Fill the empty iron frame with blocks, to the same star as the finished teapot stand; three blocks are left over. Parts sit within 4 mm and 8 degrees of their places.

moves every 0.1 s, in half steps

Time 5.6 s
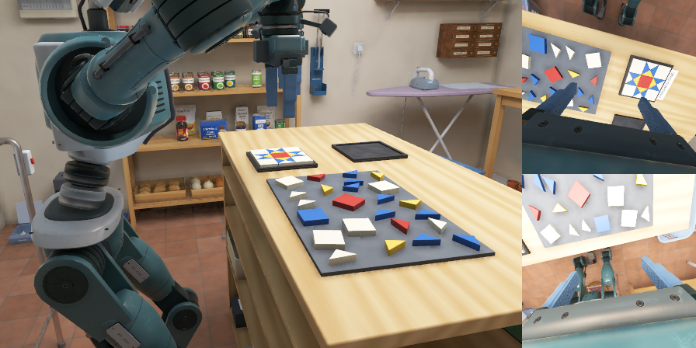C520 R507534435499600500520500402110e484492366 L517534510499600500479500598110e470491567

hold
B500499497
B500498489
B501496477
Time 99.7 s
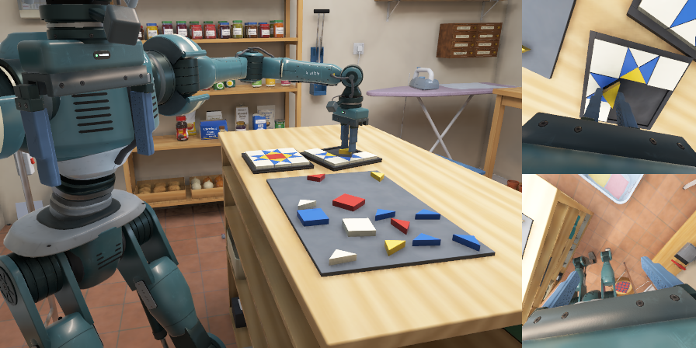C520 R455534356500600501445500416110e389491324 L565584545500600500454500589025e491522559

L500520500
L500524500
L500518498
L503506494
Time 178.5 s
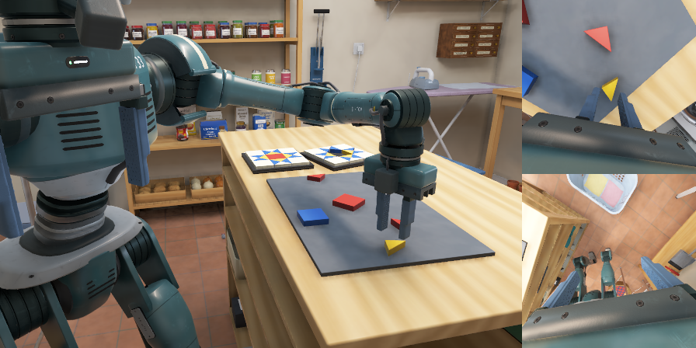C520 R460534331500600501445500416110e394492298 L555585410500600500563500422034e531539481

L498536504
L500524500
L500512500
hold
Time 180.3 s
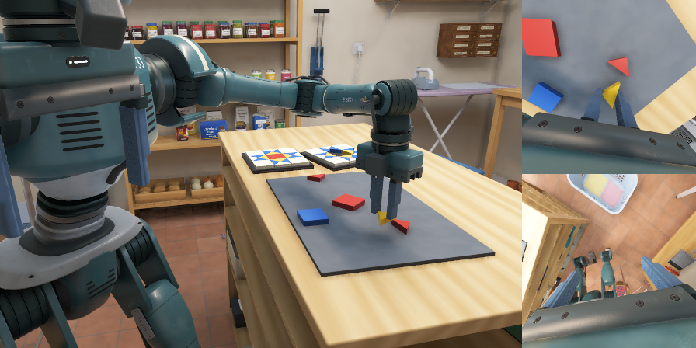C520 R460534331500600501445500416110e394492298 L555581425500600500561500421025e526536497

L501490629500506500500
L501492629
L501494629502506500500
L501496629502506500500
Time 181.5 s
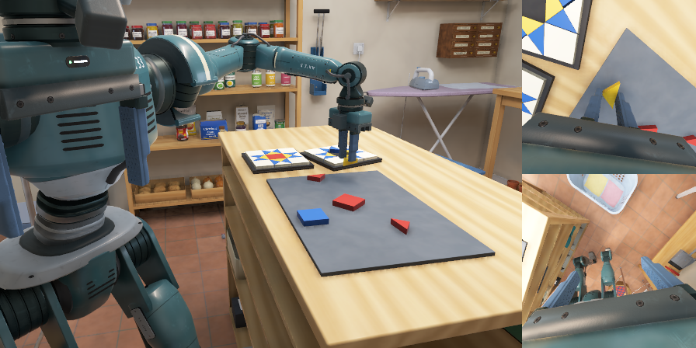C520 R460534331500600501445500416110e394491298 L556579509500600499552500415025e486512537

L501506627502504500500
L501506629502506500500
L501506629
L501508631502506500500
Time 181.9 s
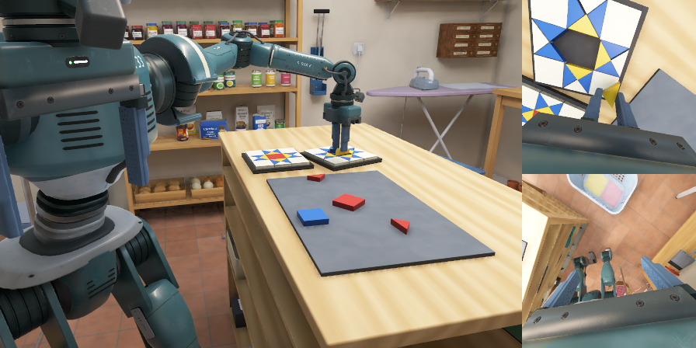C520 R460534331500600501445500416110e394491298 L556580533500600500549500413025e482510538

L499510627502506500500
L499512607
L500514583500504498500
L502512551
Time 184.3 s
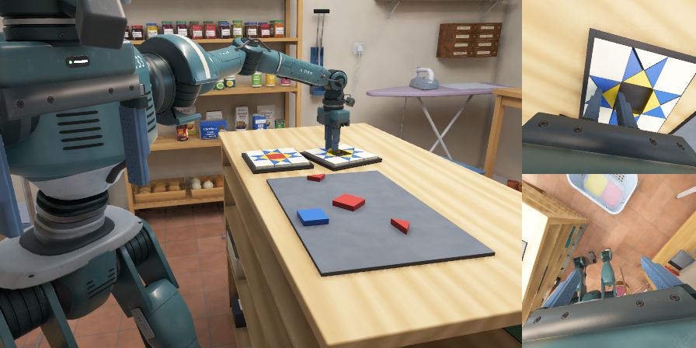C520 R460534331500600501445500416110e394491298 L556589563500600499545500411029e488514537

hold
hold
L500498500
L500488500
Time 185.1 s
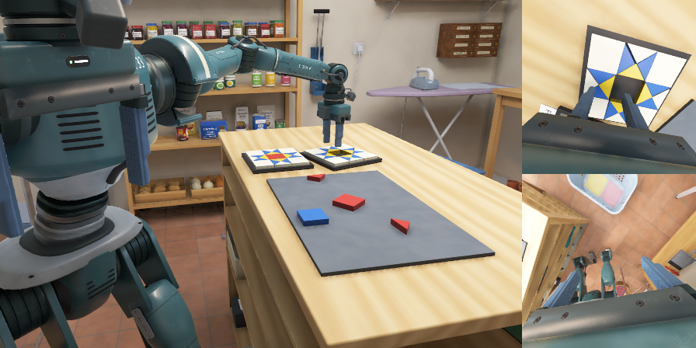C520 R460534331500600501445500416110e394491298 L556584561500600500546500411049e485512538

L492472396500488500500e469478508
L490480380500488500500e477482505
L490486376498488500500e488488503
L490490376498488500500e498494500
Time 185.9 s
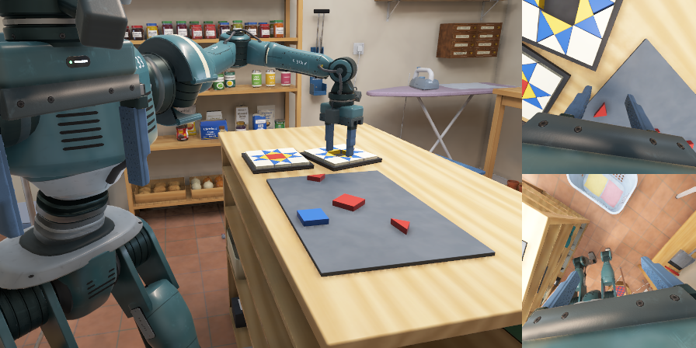C520 R460534331500600501445500416110e394491298 L552577513500600500561500421061e482509538

L488502376498488500500
L488504376498488500500
L490506376500486502500
L490510378500486502500
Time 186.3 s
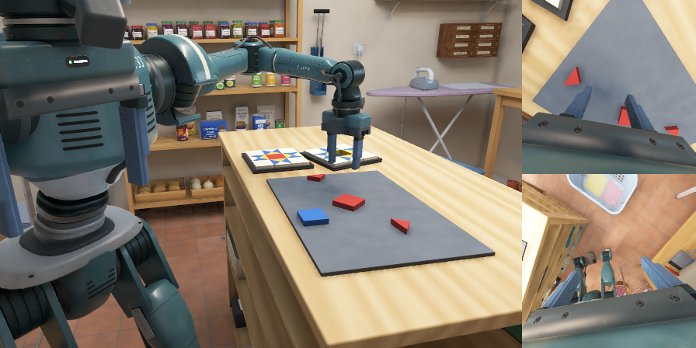C520 R460534331500600500445500416110e394491298 L549577487500600500568500426061e493515534

L490512382498488500500
L490516398498490500500
L493518419500492500500
L498518451500494500500
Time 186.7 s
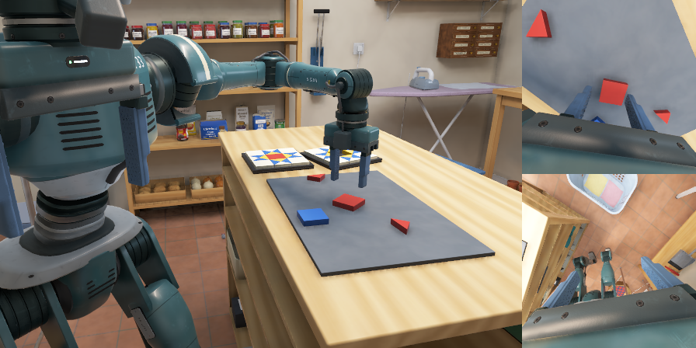C520 R460534331500600501445500416110e394491298 L547581463500600500574500433061e506525526

L499512478
L498506496
hold
hold
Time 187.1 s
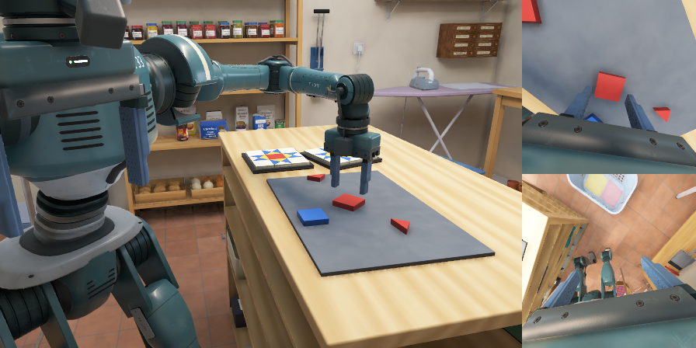C520 R460534331500600501445500416110e394491298 L547582460500600500575500434061e508526524

hold
hold
L502518500
L502536502500500502500
L500536502
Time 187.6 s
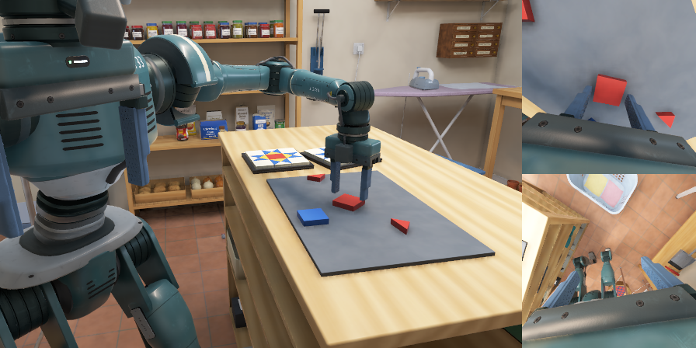C520 R460534331500600501445500416110e394491298 L547587460499600500575501434061e508527524

L500524500
hold
L500504500
hold
L500500500500500500484
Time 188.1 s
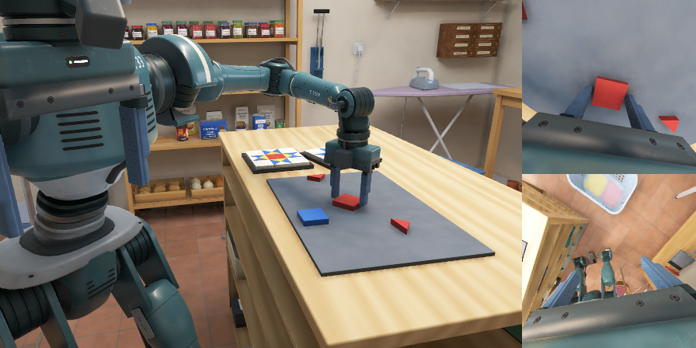C520 R460534331500600501445500416110e394491298 L547589460499600500575501434061e508527524

hold
L500500500
hold
hold
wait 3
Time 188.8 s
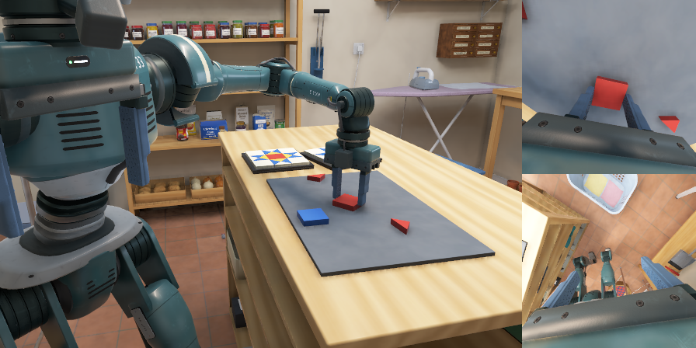C520 R460534331500600501445500416110e394491298 L547589460499600500575501434052e508527524

L500488500
L500476504
L503466525500502500500
L508462549500506500500
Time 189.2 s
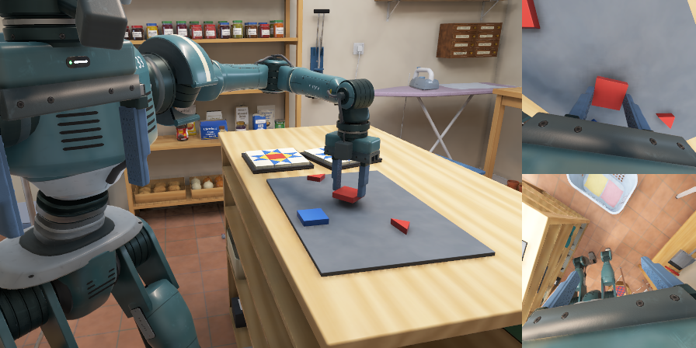C520 R460534331500600501445500416110e394491298 L548584463499600500574501433052e507526525

L512468584498510500500
L515476609500512500500
L517484625500514500500e437456539
L517490625502514500500
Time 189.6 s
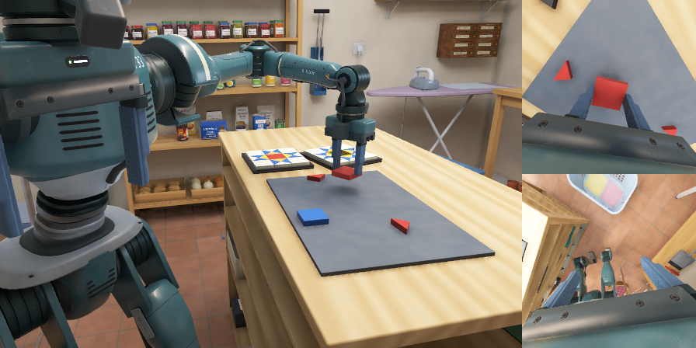C520 R460534331500600501445500416110e394491298 L550580483499600500568500427052e495516533

L517494625500514498500
L517498625502514500500
L517500627502514500500
L517502625502514500500
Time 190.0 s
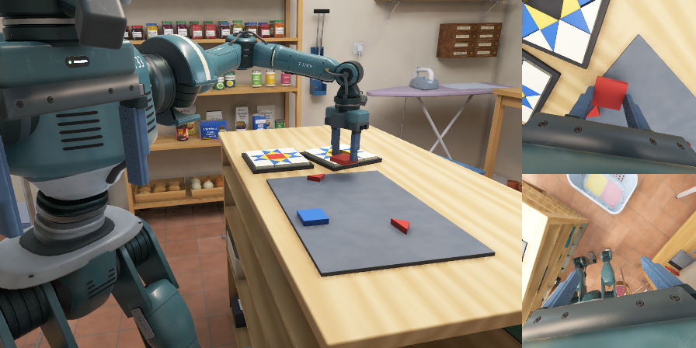C520 R460534331500600501445500416110e394491298 L555579512499600500560500420052e486510537

L517504625500514498500
L517506625500516498500
L517510625502516498500e506510501
L518512621502514500500e512520497
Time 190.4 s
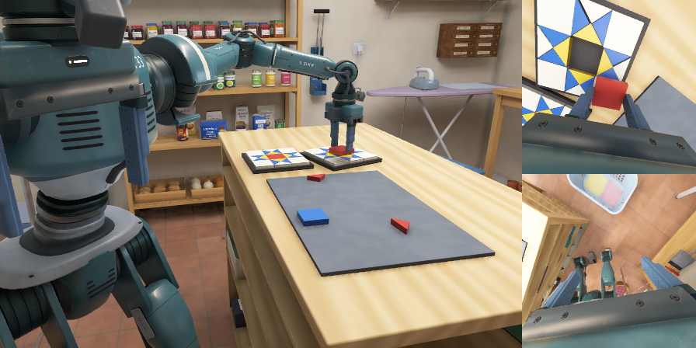C520 R460534331500600501445500416110e394491298 L558581539500600500551500414052e484510538

L516516605502512500500
L512516582502510500500
L508514549
L504510521
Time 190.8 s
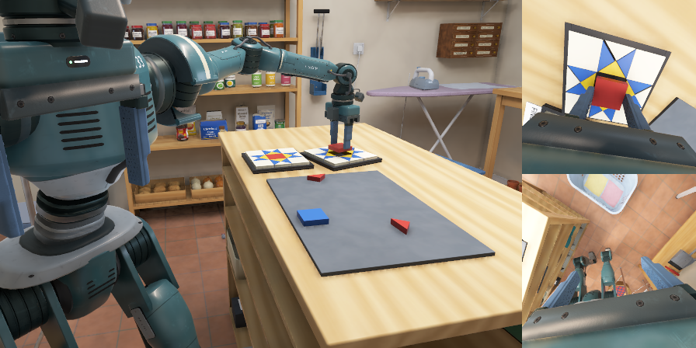C520 R460534331500600501445500416110e394491298 L561584554500600500546500411052e488513536

L502506504
L500502500500502500500
hold
hold
hold
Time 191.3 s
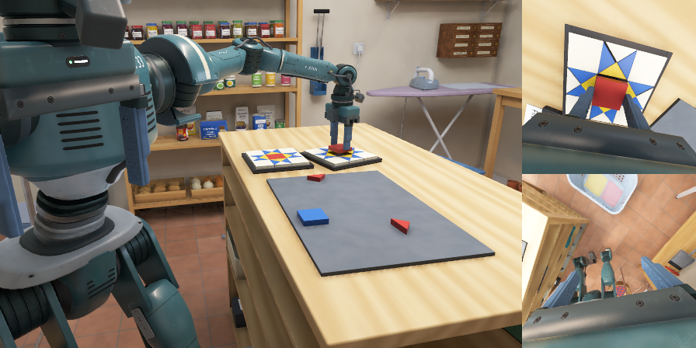C520 R460534331500600501445500416110e394491298 L561584554500600500545500411052e489514536

L500506500
L500512500498500500500
L500520500
L500522500
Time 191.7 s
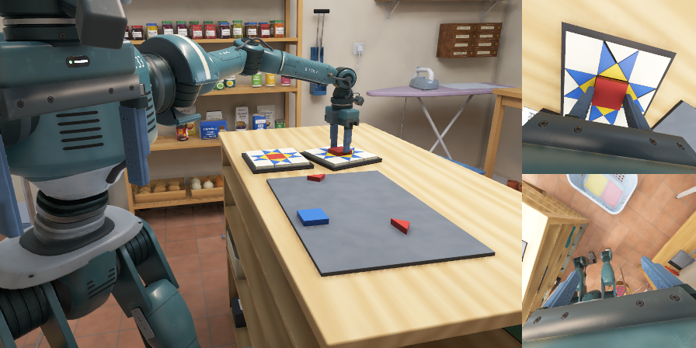C520 R460534331500600501445500416110e394491298 L561587554500600499545499411052e489514536

L500518500
hold
hold
hold
L500500500500500500510
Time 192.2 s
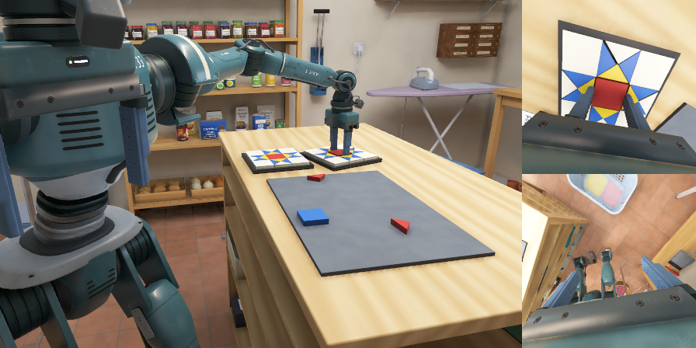C520 R460534331500600501445500416110e394491298 L561589554500600499545499411052e490515536

L500500500500500500506
hold
hold
L500494500
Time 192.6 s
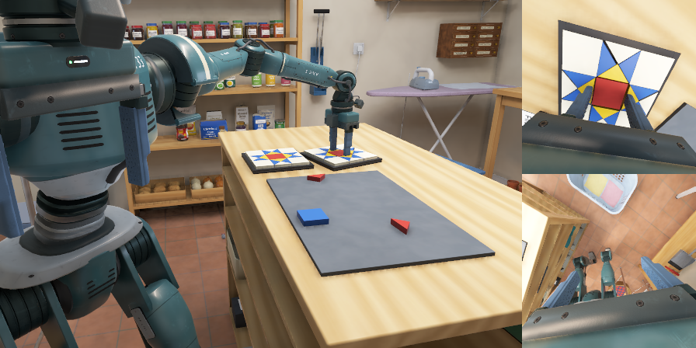C520 R460534331500600501445500416110e394491298 L561589554500600499545499411058e490515536

L500484500
L499470494500494500540
L496460485500484500540
L490458469500468500540
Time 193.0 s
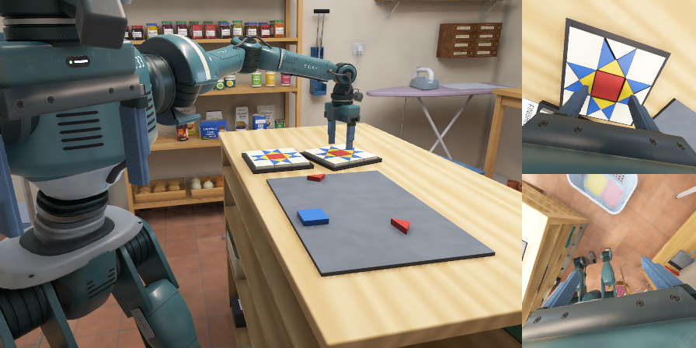C520 R460534331500600501445500416110e394491298 L560582552500600499552499415076e488513536

L482466450500448500539
L479482437500434500500
L480496433500428500500e475488507
L481508437500434500500
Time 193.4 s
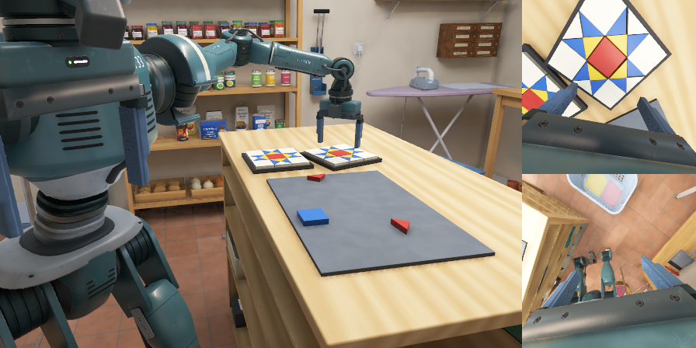C520 R460534331500600501445500416110e394491298 L556579541500600500582500443107e482508538

L484520450500446500500
L488524464498462500500
L494520481498478502500
L496512496
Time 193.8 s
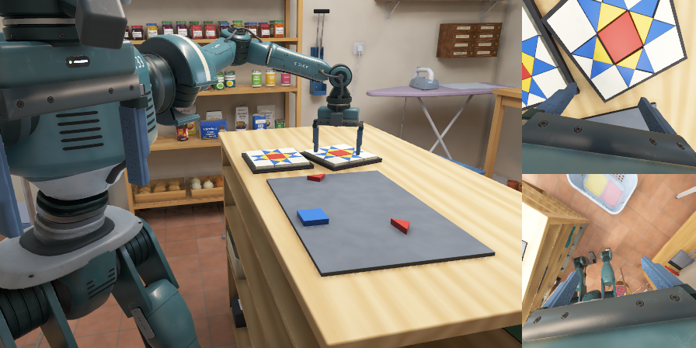C520 R460534331500600501445500416110e394491298 L554583533500600500595500469110e481508538

hold
L500500500
hold
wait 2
L500518500
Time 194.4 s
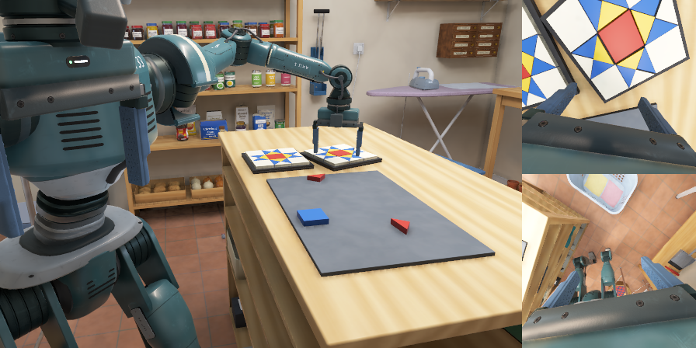C520 R460534331500600501445500416110e394491298 L554583533500600500595500469110e481508538

L498534500
L498544500
L500540500
L502526504
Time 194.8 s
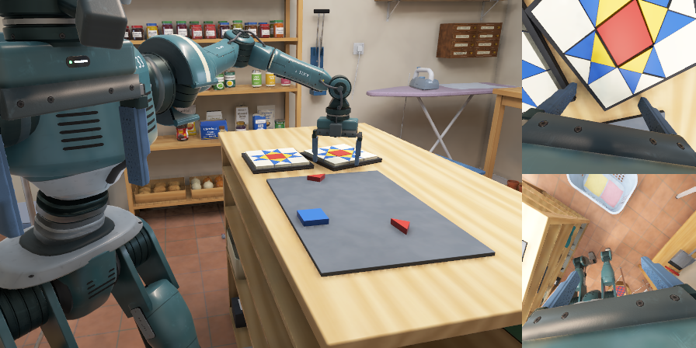C520 R460534331500600501445500416110e394491298 L553590533499600500595500469110e483509538

L503510510
L506502517498504500500
L512502522498508500500
L522500535502514498500
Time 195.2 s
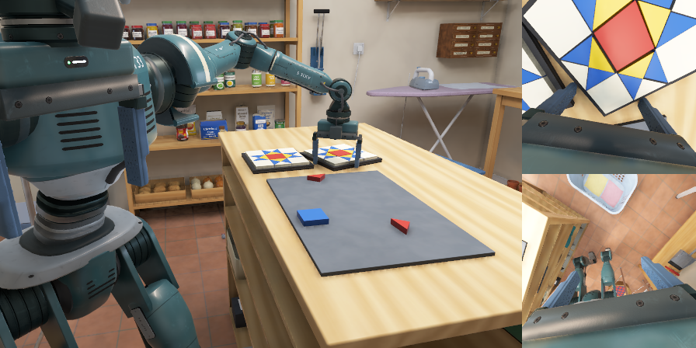C520 R459534330500600501445501416110e394491298 L554592534499600498595501468110e485510537

L532500550502518496500
L536500551502520498500
L539500547502520498500
L543500543502520496500
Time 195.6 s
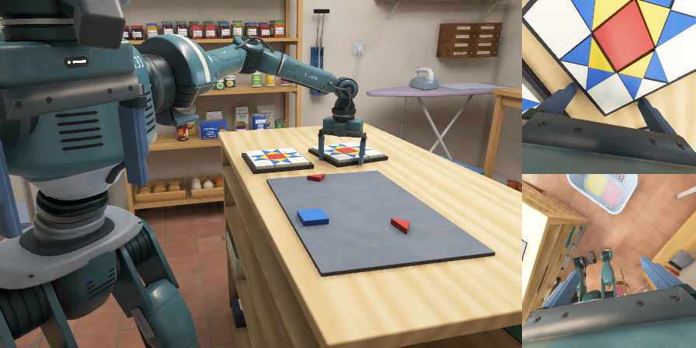C520 R460534331500600501445500416110e394491298 L560593543498600498590501457110e490514536

L545500542502518496500
L548500538502516496500
L550500536500514496500
L545500529500512496500
